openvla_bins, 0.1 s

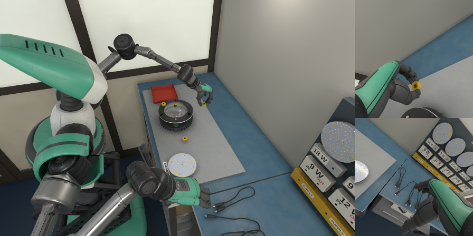R 22 245 606, 1 74 67, 96 -19 19, 96, tips 15 -12 123, 21 106 124, 4 106 125, -13 107 122, -28 104 102. L 138 -76 1066, 1 73 68, -91 29 -30, 18, tips 14 -31 124, 24 -63 125, 6 -64 125, -10 -43 56, -22 -41 51. Base. Camera 1605, -1 -74 -67

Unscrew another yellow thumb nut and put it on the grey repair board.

128 128 128 128 128 128 255 128 128 128 128 128 128 128 128 128 128 128 128 128 128 128 129 131 129 128 135 134 8 128 128 128 128 128 128 128 128 128 128 128 128 128 128 128 128 128 128
